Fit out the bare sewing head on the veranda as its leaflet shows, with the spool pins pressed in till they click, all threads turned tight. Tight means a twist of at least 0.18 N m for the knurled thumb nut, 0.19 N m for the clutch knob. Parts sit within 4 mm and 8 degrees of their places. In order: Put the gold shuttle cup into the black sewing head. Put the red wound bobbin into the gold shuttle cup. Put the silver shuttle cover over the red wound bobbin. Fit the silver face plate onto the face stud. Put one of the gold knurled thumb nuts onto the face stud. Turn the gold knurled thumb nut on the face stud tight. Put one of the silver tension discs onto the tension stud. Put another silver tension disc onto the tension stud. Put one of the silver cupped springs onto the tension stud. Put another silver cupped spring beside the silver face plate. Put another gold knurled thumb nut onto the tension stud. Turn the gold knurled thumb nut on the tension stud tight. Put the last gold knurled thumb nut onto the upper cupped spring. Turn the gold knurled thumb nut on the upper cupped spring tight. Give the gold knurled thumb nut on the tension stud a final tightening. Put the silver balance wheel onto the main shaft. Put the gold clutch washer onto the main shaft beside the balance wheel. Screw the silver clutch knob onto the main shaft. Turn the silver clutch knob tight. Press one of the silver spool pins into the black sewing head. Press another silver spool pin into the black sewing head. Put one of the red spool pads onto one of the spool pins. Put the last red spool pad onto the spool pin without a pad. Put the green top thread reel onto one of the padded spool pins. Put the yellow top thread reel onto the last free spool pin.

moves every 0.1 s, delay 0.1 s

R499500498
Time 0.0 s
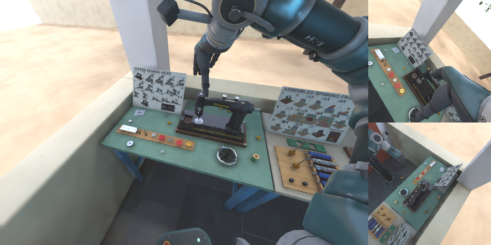C548 R515550332500600499487501599096t515488623i521606624m504606625r487607622l472604602e595529293 E493547

Rm500498500
R499499499i498500500m500481499r500489501l500498501
Ri496500500m500456485r500458494l502476507
Ri495500500m502445462r502437467l506446496
Rm502459456r503449447l507439468
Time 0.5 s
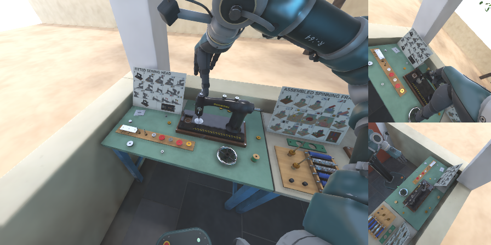C548 R515550332500600499487501599086t515488623i518605624m504572617r487577620l473589608e595529293 E493547

Ri498500500m502482469r502477457l505461455
Rl501489465
Rm500499494r500500496l500500486
Rm500500495r500500498l501500497
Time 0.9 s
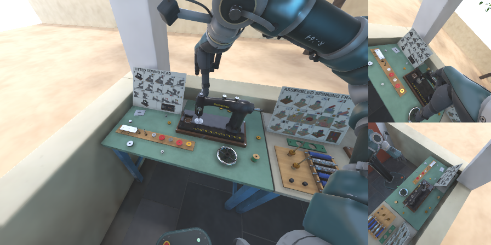C548 R515550332500600499487501599071t515488623i516605624m506543578r490540571l478538564e595529293 E493547

R499498498r500500498l501500498
R499492498r500500498e501493499
R499483498r500500498e501485499
R498476499r500500498l500500498e500480500
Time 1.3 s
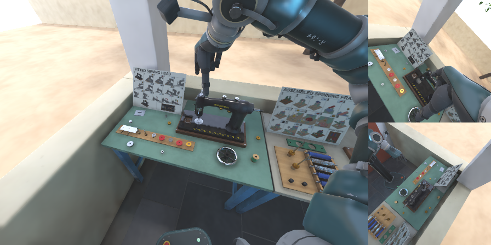C548 R515550332500600499487501599072t515488623i515605624m506543574r490539568l479538562e595529293 E493547

R498475499e500479500
R499477499e501480500
R499478498r500501499l500501499e502479499
R499478498e502479499
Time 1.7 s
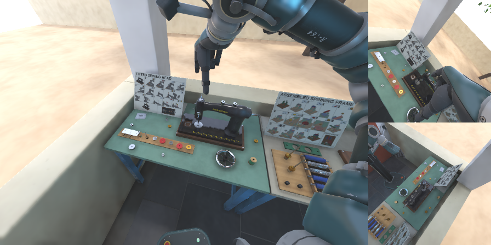C548 R515549332500600499487501599072t515488623i515605624m506543574r490539567l479538560e595530293 E493547

R499477498e501479499
R499479499e501481500
R499479499e501480500
R499480499e502480499
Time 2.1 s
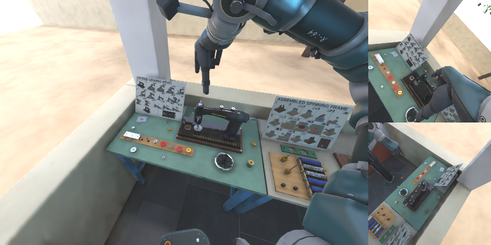C548 R515549332500600499487501599072t515488623i515605624m506543574r490540566l479539559e595530293 E493547

R499483498e503482499
R499491498e502489499
hold
hold
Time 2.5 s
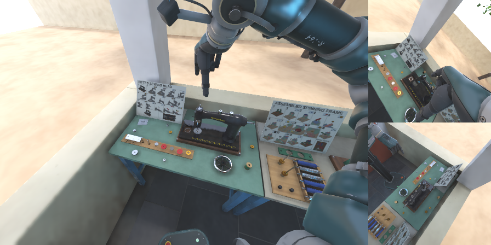C548 R515551332500600499487501599072t515488623i515605624m506543574r490540566l479539559e595529293 E493547

hold
R498498498
hold
B503499504
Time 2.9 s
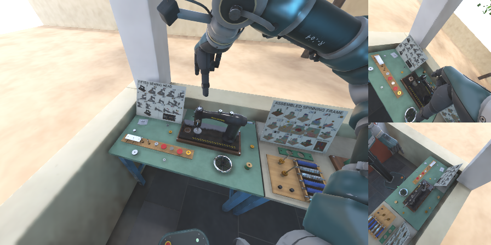C548 R515550332500600499487501599072t515488623i515605624m506543574r490540566l479539559e595529293 E493547

B509498512
B517496525
B526494537
B534491547
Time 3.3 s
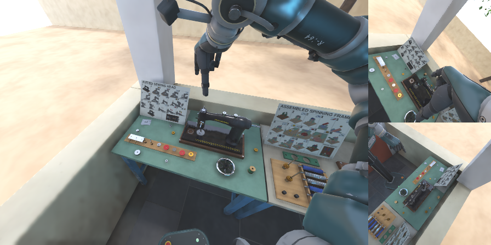C548 R514550333500600500487500599072t515488623i515605624m506543574r490540566l479539559e595529294 E493547

B541490556
B546490563
B549490569
B552489573
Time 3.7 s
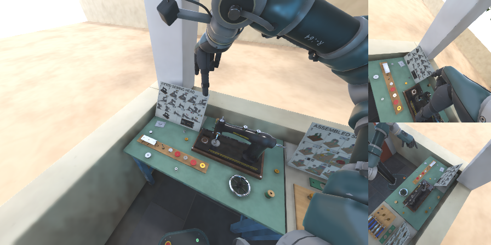C548 R514550333500600499487501599072t515488623i515605624m506543574r490540566l479539559e596529288 E493547

B554489576
B554489575
B552489573
B549490569
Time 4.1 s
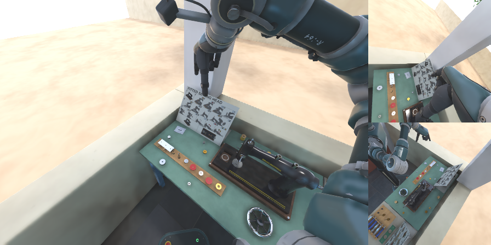C548 R514550332500600499487501599072t515488623i515605624m506543574r490540566l479539559e595529292 E493547

B545491563
B539491555
B532492546
B525494536
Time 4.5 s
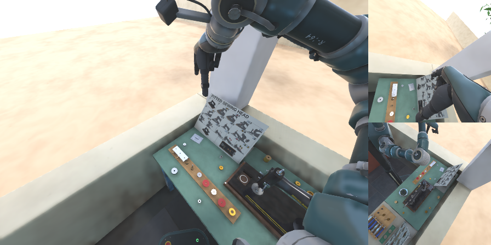C548 R514550331501600499487501599072t515488623i515605624m506543574r490540566l479539559e595529292 E493547

B518496525
B509497513
hold
hold
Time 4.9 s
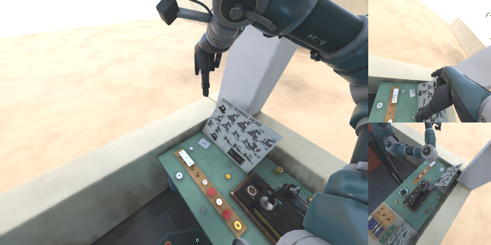C548 R515550331501600499487501599072t515488623i515605624m506543574r490540566l479539559e595529291 E493547

hold
hold
hold
hold
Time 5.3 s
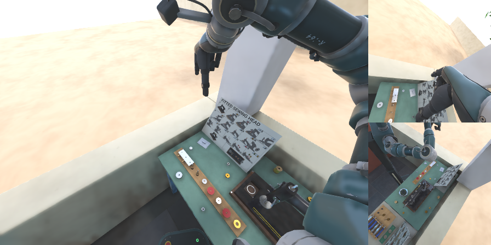C548 R514550332500600499487501599072t515488623i515605624m506543574r490540566l479539559e595529293 E493547

hold
hold
R499499498 E497501
E481504
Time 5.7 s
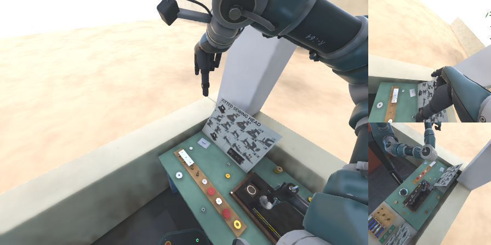C548 R514550332500600499487501599072t515488623i515605624m506543574r490540566l479539559e595529293 E493547

E452511
E417519
E386526
E366530
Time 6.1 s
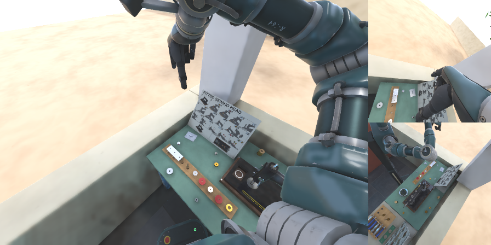C552 R485549332501600500460501592072t515488623i515605624m506543574r490540566l479539559e573527316 E477551

E361532
E371530
E395524
E430516
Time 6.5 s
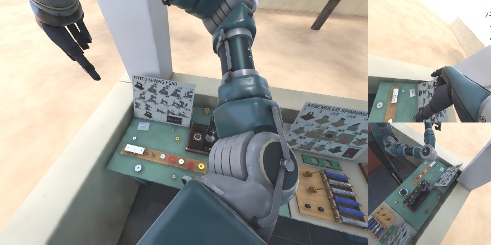C559 R431546308501600500418501558072t515488623i515605624m506543574r490540566l479539559e515524341 E445558

hold
hold
hold
hold
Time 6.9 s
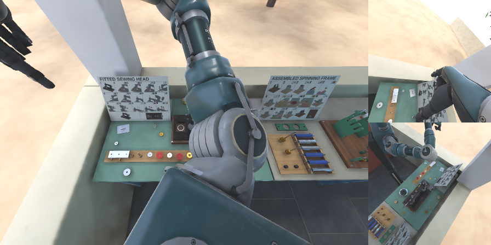C560 R421545299501600500412501547072t515488623i515605624m506543574r490540566l479539559e500524342 E438560

hold
hold
R508508504t500501500i500499500
R517517510500501500500t500506502i500494502
R526526519500504499500t500512501i500489501
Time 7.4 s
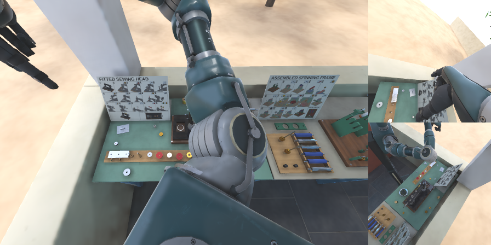C560 R423547301501600500412501547070t515489623i516604624m506543574r490540566l479539559e502525343 E438560

R530532525500506499500t500515501i500485501
R531537528501509498500i500488500
R529539528501511497500t500510500i500490500
R527539529501514496500t500512500i500489500
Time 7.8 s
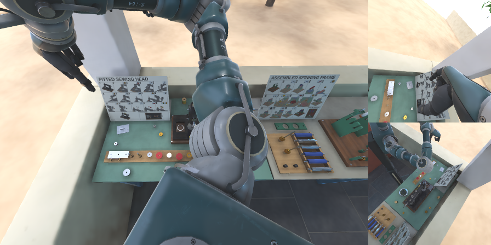C561 R436563313503600500418502557045t515505625i516587626m506543574r490540566l479539559e519536347 E438560

R526539530501516496500t500505500i500496500
R525538531501518496500t501515499i501486499m500500498r500500498l500500498
R525538532501519496500t500501500i500497500m500500501r500500499l500500501
R526538532501519496500t499502500i499499500m500500501r500500501l500500501
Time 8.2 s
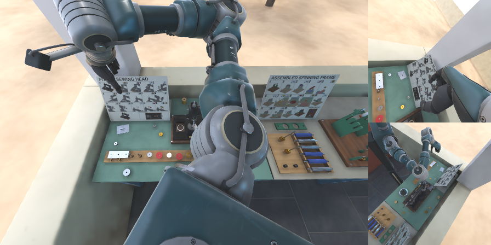C561 R446577325508600500432506573028t516517624i516576625m506543573r490540565l478539558e529542348 E438560

R529537531501519496500t499497500r500500501
R532536530502518496500
R533534529502517496500
R535533528501517496500
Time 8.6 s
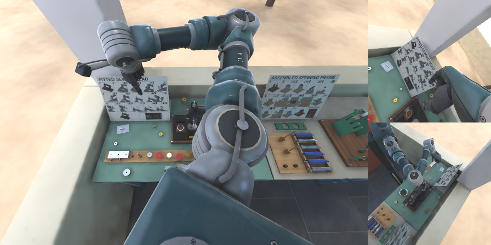C561 R460595340514599498457508590031t515515624i515578626m506543574r490540566l478539560e543549345 E438560

R536532528501517496500
R537532528501516497500
R538531527501515497500
R540530527501515497500
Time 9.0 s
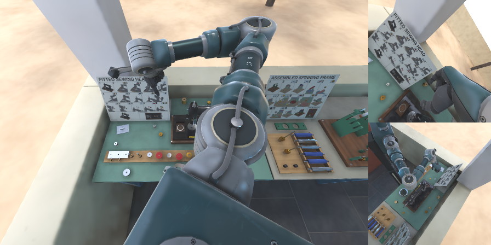C561 R475609353518598495480509598031t515515624i515578626m506543574r490540566l478539560e555551341 E438560

R540530526501515497500
R540530526501515497500
R541529526501514497500
R542528526501514497500
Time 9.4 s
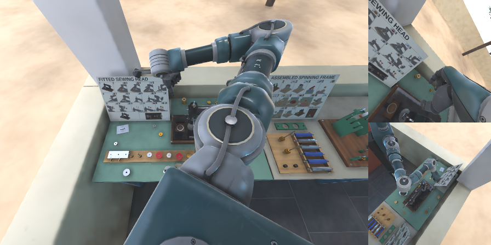C561 R490620363520598492499509600031t515515624i515578626m506543574r490540566l478539560e561550338 E438560

R542528525501514497500
R542528525501514497500
R542527525501514497500
R542528525501514497500
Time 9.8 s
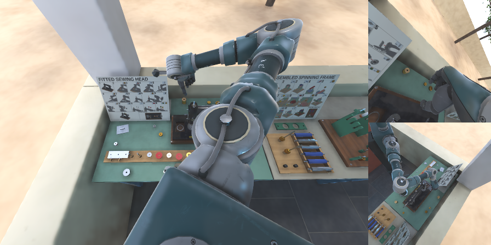C561 R510634375523597487522507597031t515515624i515578626m506543574r490540566l478539560e567549334 E438560

R542528524501513497500
R543529524501513498500
R542529523501513498500
R542530523501513497500
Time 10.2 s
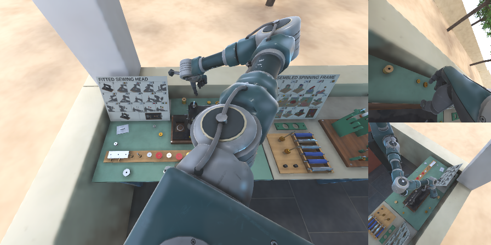C561 R528646386523596484541506591031t515515624i515578626m506543574r490540566l478539560e565549335 E438560

R541531522501513497500
R541532522501513497500
R541533521501512498500
R540535519501512498500
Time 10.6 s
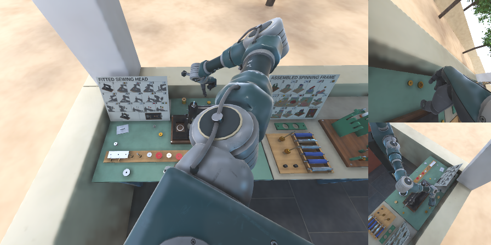C561 R543658394524595480555504583031t515515624i515578626m506543574r490540566l478539560e561551338 E438560

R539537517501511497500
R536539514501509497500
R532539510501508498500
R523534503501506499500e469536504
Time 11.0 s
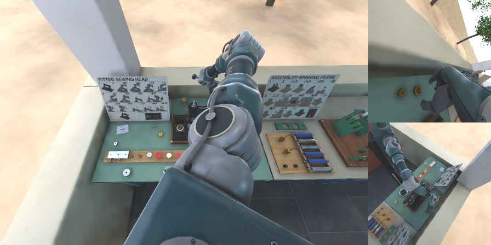C561 R559674401524594477567501574031t515515624i515578626m506543574r490540566l478539560e549560342 E438560

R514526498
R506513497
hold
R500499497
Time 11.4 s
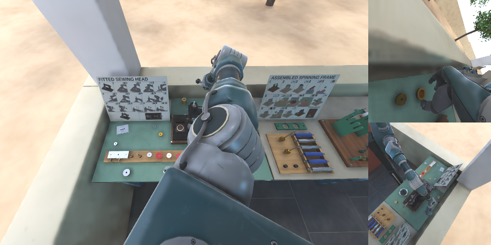C561 R564684402524594476570501572031t515515624i515578626m506543574r490540566l478539560e541571343 E438560

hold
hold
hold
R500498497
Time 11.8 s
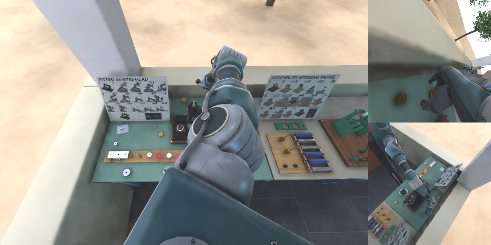C561 R564684402524594477570500572031t515515624i515578626m506543574r490540566l478539560e540571343 E438560

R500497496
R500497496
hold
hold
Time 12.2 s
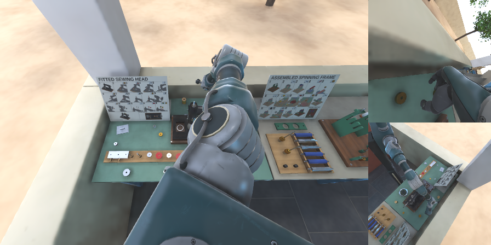C561 R564684401524594476570500572031t515515624i515578626m506543574r490540566l478539560e541570343 E438560

R500497498500501500500
R497488500501502500500
R492478501502505500500
R487471499503511500500
R482469496504518500500
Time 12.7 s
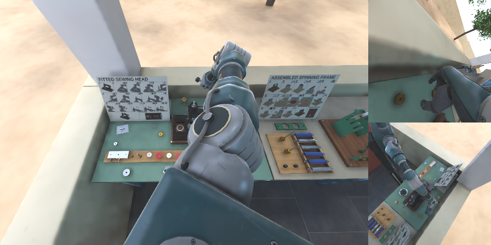C561 R563679402523595477572499569031t515515624i515578626m506543574r490540566l478539560e543567343 E438560

R479472493505523500500
R478476490505526500500
R480479489506527500500
R481481489506527500500
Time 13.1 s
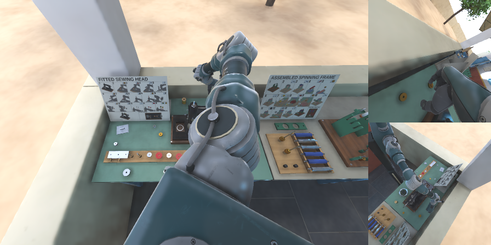C561 R553667400515596478592495540031t515515624i515578626m506543574r490540566l478539560e545561344 E438560

R481480489506527500500
R482478489505527500500
R483476489506528500500
R484476490506528500500
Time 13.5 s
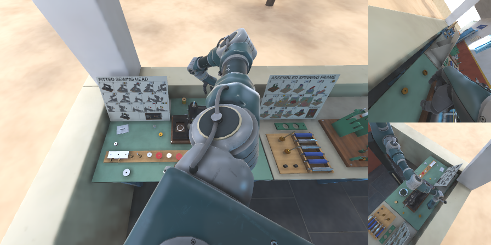C561 R546660396508598483600493506031t515515624i515578626m506543574r490540566l478539560e544560344 E438560

R484474490506527500500
R485472491506526500500
R485470490506527500500
R484468489506527500500
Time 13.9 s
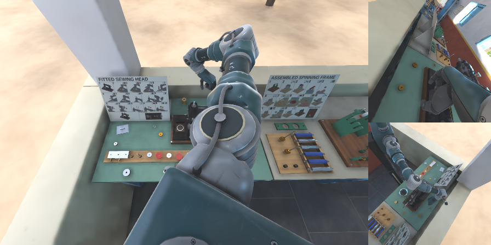C561 R539649393503599490594494467031t515515624i515578626m506543574r490540566l478539560e546557344 E438560

R480464489505525500500
R478461489504521500500
R481467491503514500500
R486477493502507500500
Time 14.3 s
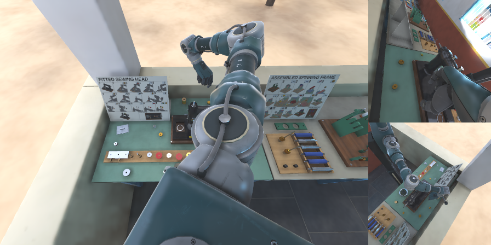C561 R530633389501600498575498434031t515515624i515578626m506543574r490540566l478539560e551553342 E438560

R492488495
hold
hold
hold
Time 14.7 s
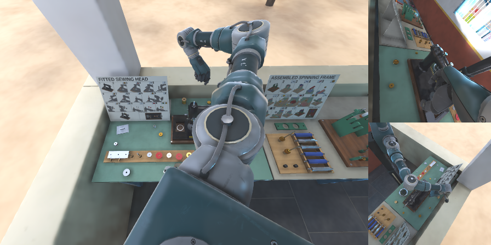C561 R527629388501600500572499431031t515515624i515578626m506543574r490540566l478539560e551553342 E438560

hold
hold
R501500499
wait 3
B496500500
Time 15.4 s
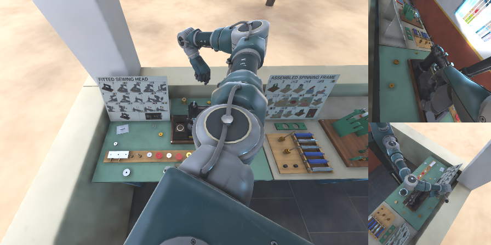C561 R527629389501600499572499431031t515515624i515578626m506543574r490540566l478539560e551553342 E438560

B486500500
B472501500
B459501500
B449501500
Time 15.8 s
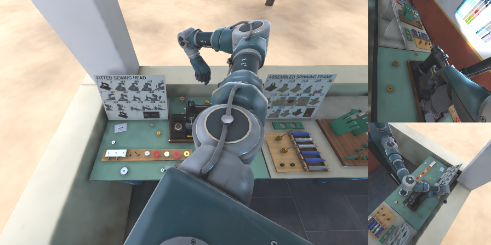C561 R528629388501600499572499431031t515515624i515578626m506543574r490540566l478539560e551553342 E438560

R502498497 B445501500
B446501501
B452501501
B461501501
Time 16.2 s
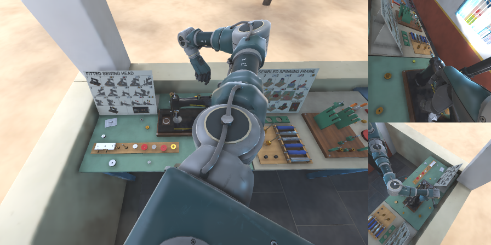C561 R527629389500600500572499431031t515515624i515578626m506543574r490540566l478539560e550553343 E438560

B475500500
B489499500
B494496500
B487491501
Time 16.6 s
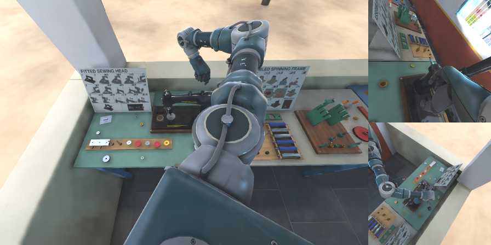C560 R526629389500600500572499431031t515515624i515578626m506543574r490540566l478539560e549553343 E438560

B474485501
B462479500
B453473499
B446469499
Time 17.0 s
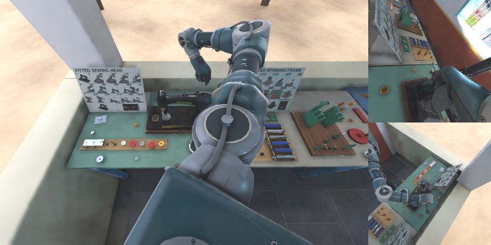C561 R529629388501600499572499431031t515515624i515578626m506543574r490540566l478539560e550553342 E438560

B443467500
B442467501
B444467501
B447469501
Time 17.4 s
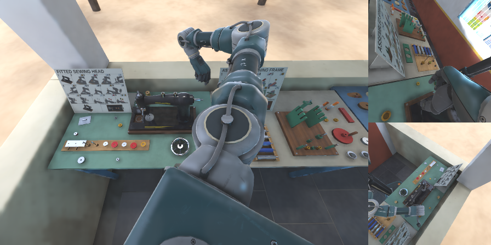C561 R527629389501600499572499431031t515515624i515578626m506543574r490540566l478539560e551553342 E438560

B453472501
B460477500
B469482500
B480489500
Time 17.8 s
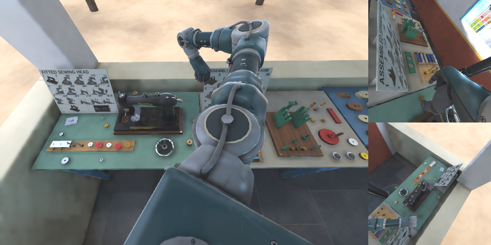C561 R526629388501600499572499431031t515515624i515578626m506543574r490540566l478539560e548553342 E438560

B491495501
hold
hold
hold
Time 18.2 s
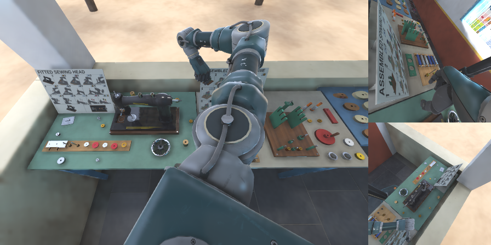C561 R526629388501600499572499431031t515515624i515578626m506543574r490540566l478539560e551553342 E438560

hold
hold
hold
hold
